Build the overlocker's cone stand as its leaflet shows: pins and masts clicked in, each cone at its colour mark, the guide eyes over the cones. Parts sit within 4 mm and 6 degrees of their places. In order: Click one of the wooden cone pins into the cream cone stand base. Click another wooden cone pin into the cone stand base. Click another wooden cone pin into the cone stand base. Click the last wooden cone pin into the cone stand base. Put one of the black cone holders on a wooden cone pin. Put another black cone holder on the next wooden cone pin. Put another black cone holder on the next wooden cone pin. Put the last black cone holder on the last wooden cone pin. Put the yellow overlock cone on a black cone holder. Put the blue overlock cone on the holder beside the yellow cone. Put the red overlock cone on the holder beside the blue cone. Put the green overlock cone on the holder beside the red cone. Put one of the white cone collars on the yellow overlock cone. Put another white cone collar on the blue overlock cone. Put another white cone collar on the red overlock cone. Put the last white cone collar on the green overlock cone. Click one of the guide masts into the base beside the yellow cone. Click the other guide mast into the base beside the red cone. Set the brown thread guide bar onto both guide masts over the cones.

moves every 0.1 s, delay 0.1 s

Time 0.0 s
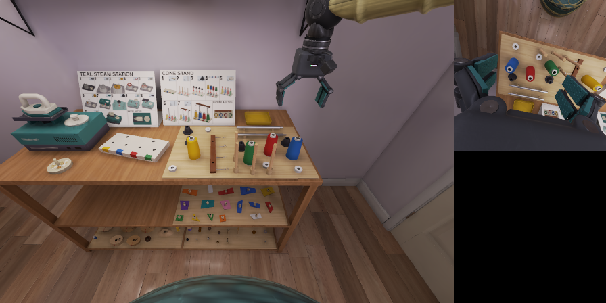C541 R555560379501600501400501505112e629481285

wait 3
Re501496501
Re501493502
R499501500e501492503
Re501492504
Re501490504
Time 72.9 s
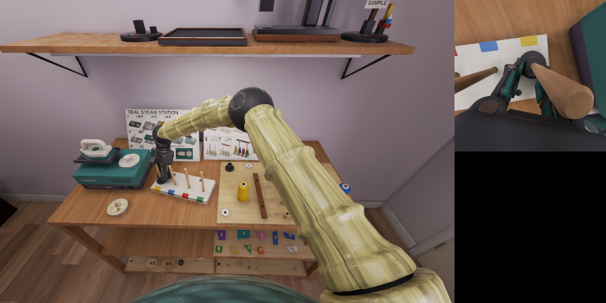C541 R417670397485597481422500563033e515552352

hold
hold
hold
hold
hold
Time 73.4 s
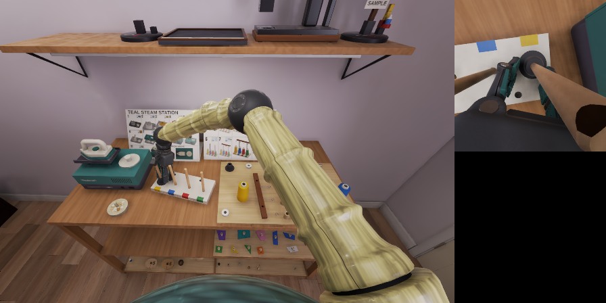C541 R417671397485597481422500563048e515554352

hold
hold
R500490500
R500477500
R500463500
R500455499e507471495
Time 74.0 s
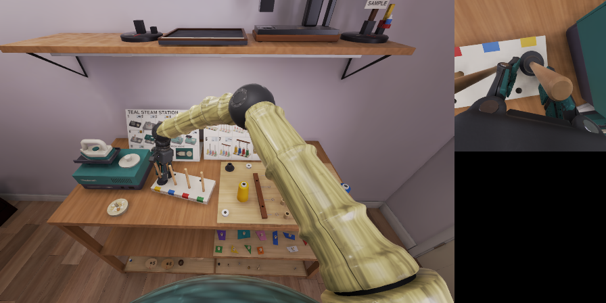C541 R417664397485597481422500563048e515550352

R500450499e508470495
R500449500e508471494
R503449501e509471493
R507451502e512472493
R516455505e518474495
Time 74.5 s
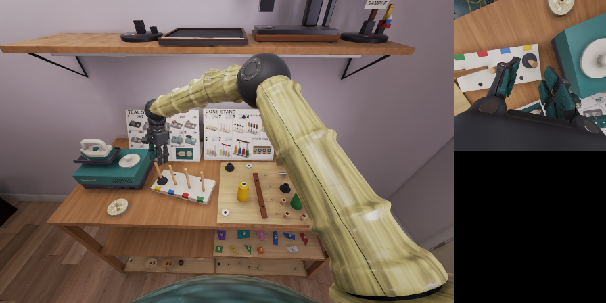C541 R418636397485597482422500563048e520533349

R527463509e525478497
R538479512e531485501
R545496515e534493504
R546510516e533501506
R545519515e531507507
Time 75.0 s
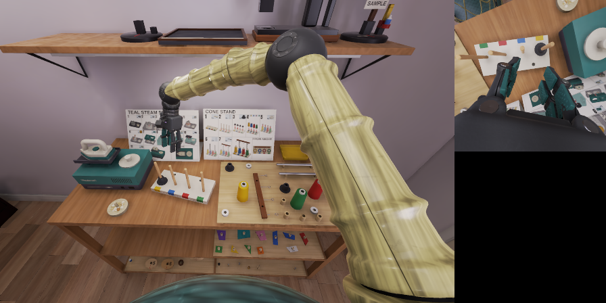C541 R436624404484597482422499562048e534522348

R543524514e529510508
R542525514e527511507
R542526514e526512506
R542526514e526513506
R541524514e525512505
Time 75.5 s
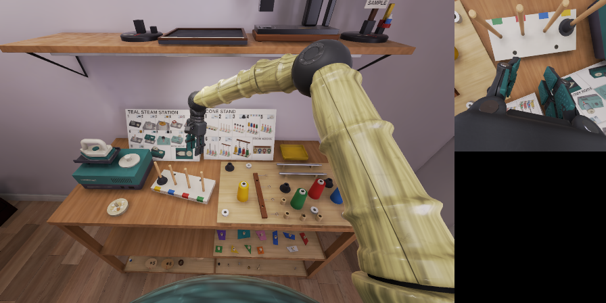C541 R460638412485597481422500562048e551528352

R541525513e524514505
R541526514e524515504
R542526514e524516504
R541525513e523516503
R541525514e522517503
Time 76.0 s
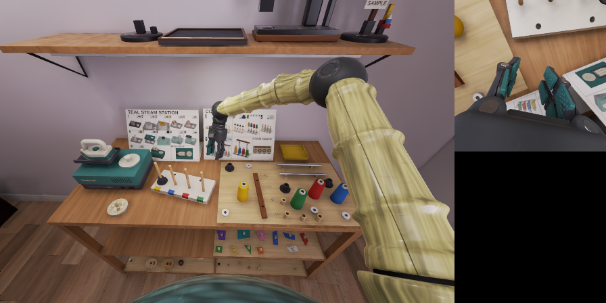C541 R483652420485597481422500562048e565536355

R540525513e521518503
R538523513
R529518510
R519511507
R510505503
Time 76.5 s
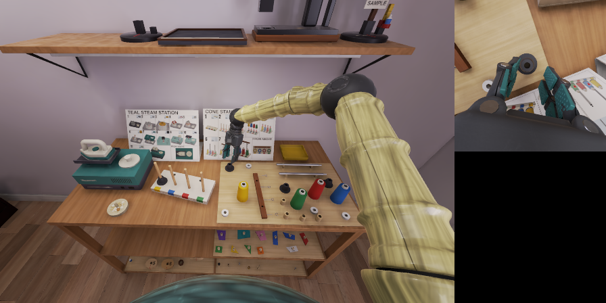C541 R502664427485597481422500562048e575545356

hold
hold
hold
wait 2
R499506497
R498512495
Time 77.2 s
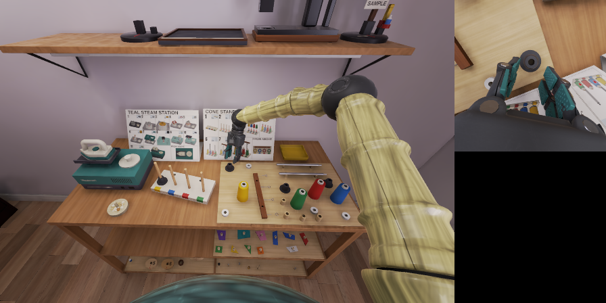C541 R504665428485597481422500562048e576546356

R498518496
R499519498499501500500
R500518499e499515503
R500514499500500500500e501512502
R500506500
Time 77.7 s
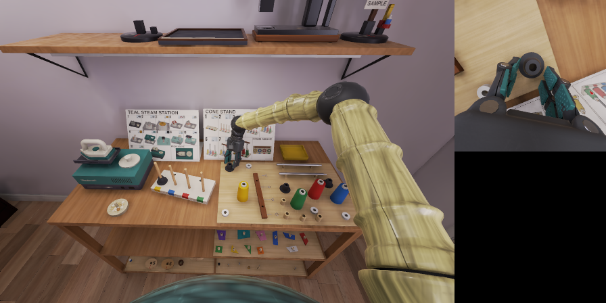C541 R504674426485597480422501563048e575551357

hold
hold
R499500499500500500473
R500500500
R500500500
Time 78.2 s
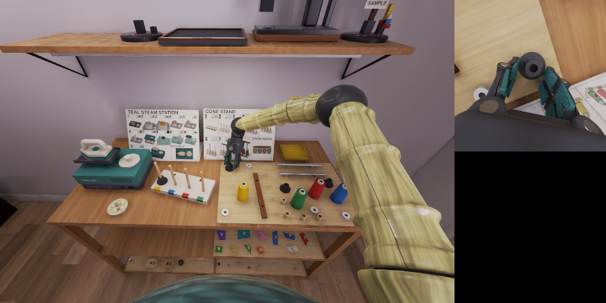C541 R503676426485597481422500563048e575553358

hold
hold
hold
R499489500
R497477498
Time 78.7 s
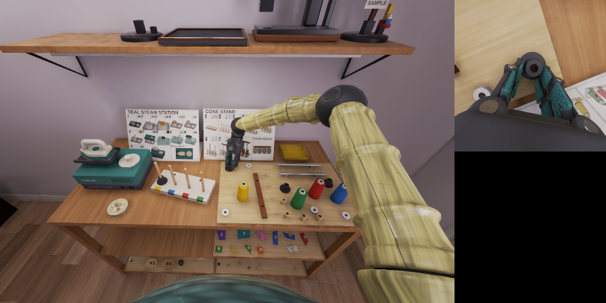C541 R503675426485597480422501563032e575553358

R484468492
R470466485e491476496
R461468482
R459472480
R457474479
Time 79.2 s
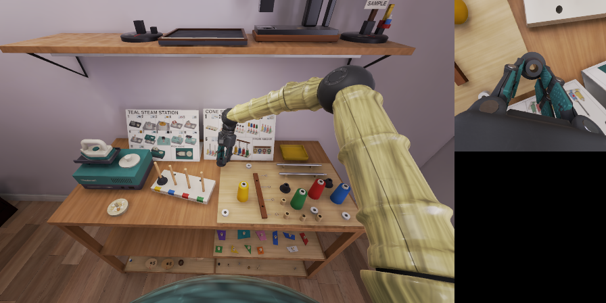C541 R490659419485597481422500563032e571541355

R457474479e479482496
R456475479e479484496
R456476479e477483495
R456476479e476483494
R457476480e475484493
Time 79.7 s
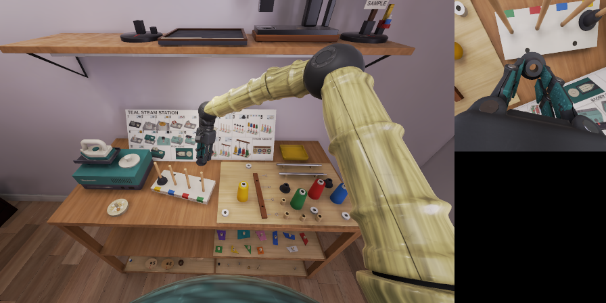C541 R466645407485597481422500563032e558530353

R460478481e477486493
R464480483500500501500e480488494
R473485487e485492496
R483489491
R490494495
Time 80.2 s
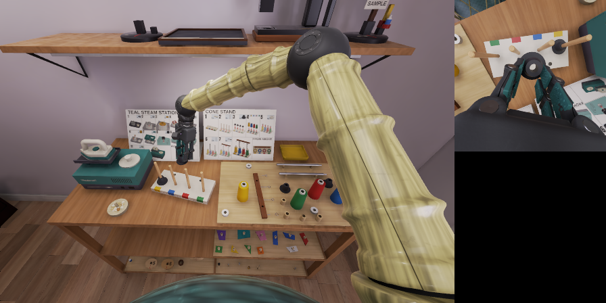C541 R447634398484597481422500563032e546522349

R494497497
hold
R498499499
R499499499
hold
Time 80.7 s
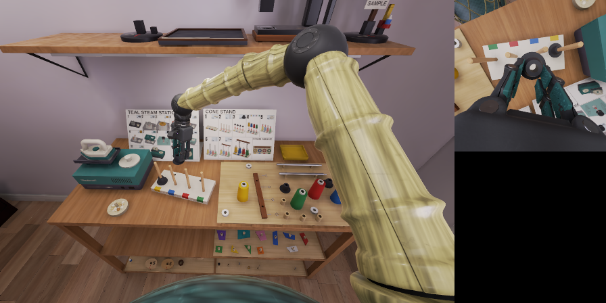C541 R444633397484597481422500563032e544521349

hold
R492500496
R484500493
R480500491
R481500491
R486502493e490503500
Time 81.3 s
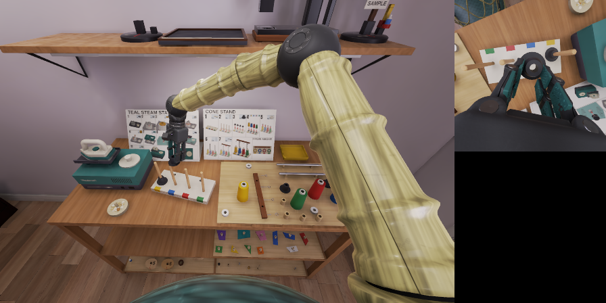C541 R439633394484597481422500563032e540521348

R491504496e494506502
R496507499
R498510500
R499514499
R500519499
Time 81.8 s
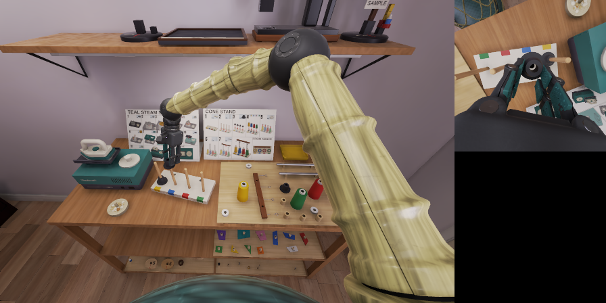C541 R434636392484597481422500563032e536523348

R501528500500500499500
R501536500e494521507
R500540500e495526509
R501540501e494525508
R501538500e493524507
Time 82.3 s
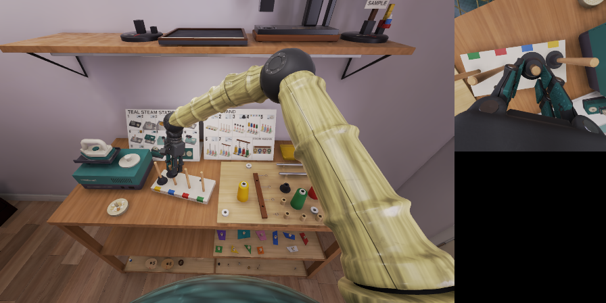C541 R434653392485597480422501563032e533533352

R500536499e494522505
R500527500e495517504
R501518500500500500516
R501508500
hold
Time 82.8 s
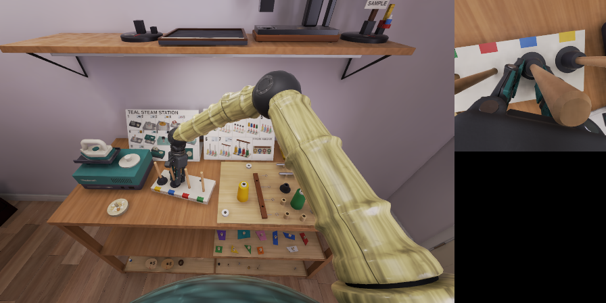C541 R435670392485597480422501563034e530544354

hold
hold
hold
R500489500
R499477499
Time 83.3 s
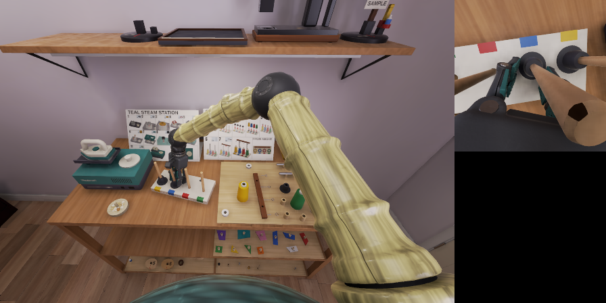C541 R435670392485597480422501563049e530544354

R499463499
R500455499e509473493
R501449500e511471492
R501448500e510471491
R504448500e511470490
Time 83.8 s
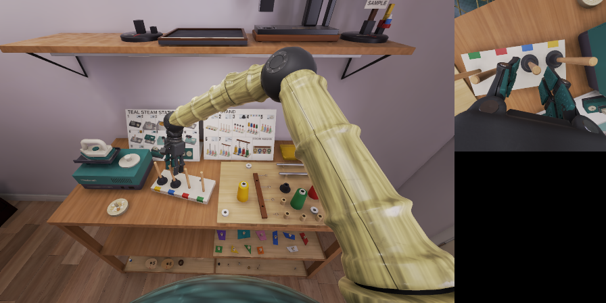C541 R435647392485597481422500563049e533531351

R508450499500499500500e515472490
R517453499500498500500e521473490
R527459499499498500500e528475491
R538471499499498500500e535479492
R546483499499498500500e540484493
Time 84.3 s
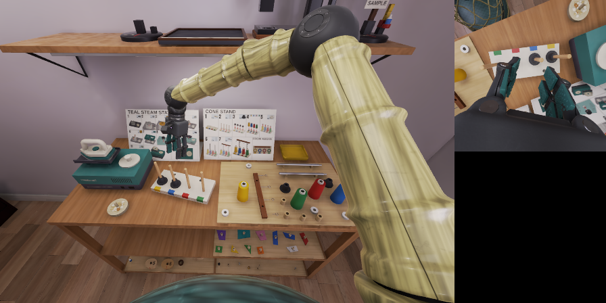C541 R444621392485597481421500561049e544514345

R551495499499498500500e542490495
R552505500e541495497
R551512499499498499500e539500498
R550514499e537502497
R549516499500498500500e536503496
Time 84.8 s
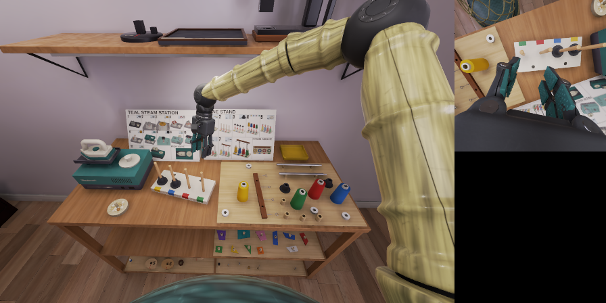C541 R472622392486597480419500558049e567509343

R549515499500497500500e536504495
R550515499e535505495
R549515499500498499500e535505494
R549515499500498499500e534506494
R549515499500498500500
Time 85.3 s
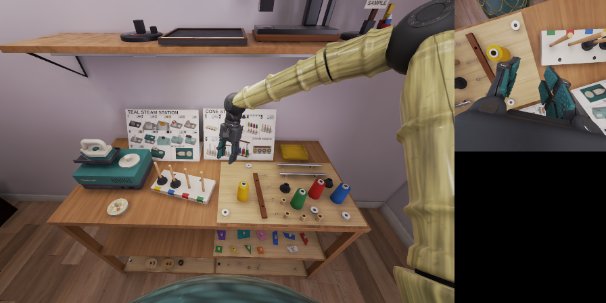C541 R500631392487597480416500555049e588511340

R549516499500498500500
R549516499500497500500e532509491
R549515499e533510491
R549515499500498499500e531510490
R549515499500498499500e530510489
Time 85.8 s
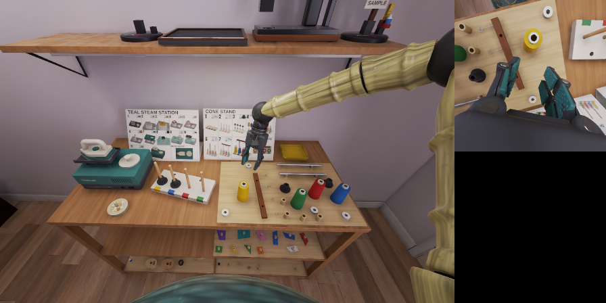C541 R528639392487597479414499552049e607516335

R548515499500498500500e529511489
R548515500500498500500e528510489
R548517499500498499500e527512489
R547519499500498499500e525513489
R546521499e523514490
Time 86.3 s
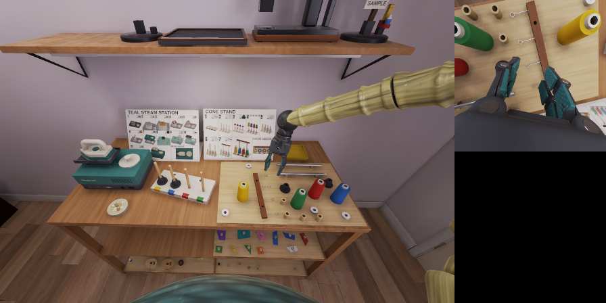C541 R555649392488597479412500548049e624522328

R543525499500499500500e520516493
R536528500500498500500e517518496
R523525500e509516500
R511520500e503512503
R503510500
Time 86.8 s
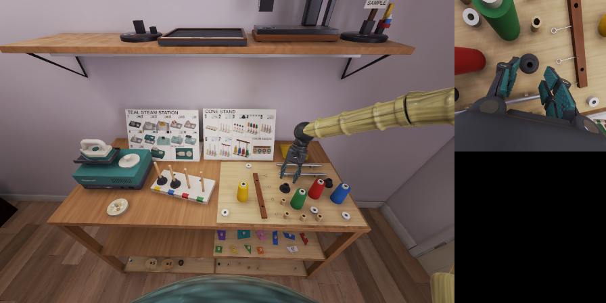C541 R574662392488597478411500546049e634531325

R500502499
hold
hold
R499506500
R499513500
